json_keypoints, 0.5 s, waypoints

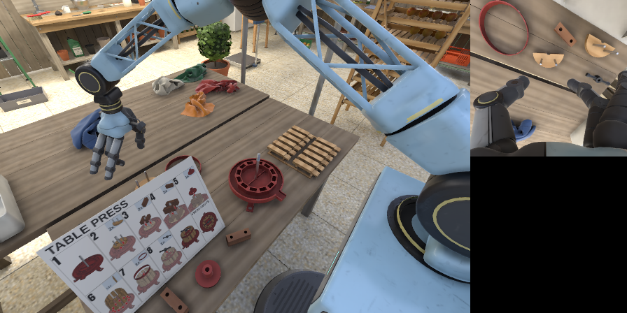R 865 178 211, 0 2 -100, -31 95 2, 74, tips 0 -50 176, 30 124 157, 0 48 178, -30 124 157. Camera 219 372 744, 46 -55 -70, -76 -65 2
{"arm": {"points": [865.5, 176.0, 330.7, 879.5, 133.3, 209.8, 850.4, 223.2, 211.6], "thumb": [0.0, -50.2, 175.9], "index": [30.3, 124.3, 157.0], "middle": [0.0, 47.5, 178.1], "ring": [-30.3, 124.3, 157.0]}}

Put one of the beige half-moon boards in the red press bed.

{"arm": {"points": [865.2, 178.3, 222.5, 879.2, 135.7, 101.6, 850.2, 225.4, 103.4], "thumb": [0.0, -49.1, 175.7], "index": [30.3, 124.6, 156.7], "middle": [0.0, 48.1, 177.9], "ring": [-30.3, 124.6, 156.7]}}
